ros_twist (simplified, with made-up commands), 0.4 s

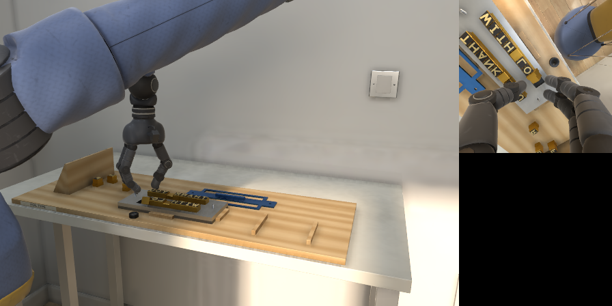R 596 -65 88, -5 0 -100, -82 57 4, 33, tips 0 -28 177, 15 27 178, -15 27 178. Base. Camera -232 -723 447, 87 42 -26, 44 -90 1

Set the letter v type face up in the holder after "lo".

twist: {linear: {x: -0.003, y: 0.003, z: 0.001}, angular: {x: -0.10, y: -0.02, z: -1.61}}
gripper: {position: 0.033}
thumb: {thumb_x: 0.000, thumb_y: 0.000, thumb_z: 0.000}
index: {index_x: 0.000, index_y: 0.000, index_z: 0.000}
middle: {middle_x: 0.000, middle_y: 0.000, middle_z: 0.000}
cmd_vel: {linear: {x: 0.000, y: 0.000}, angular: {z: 0.000}}
